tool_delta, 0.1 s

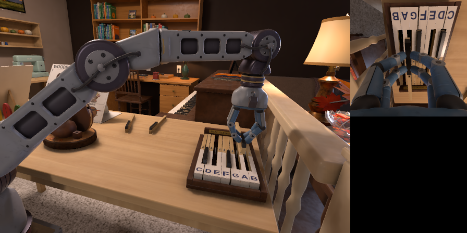R 208 224 520, -1 100 1, -97 -1 23, 6, tips 18 -12 146, 18 10 146, -18 11 146, -18 -11 146. Camera 344, 1 31 95, 100 -3 0

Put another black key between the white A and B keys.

R513479514501500501494t500510496i500486494m500484493r500517493
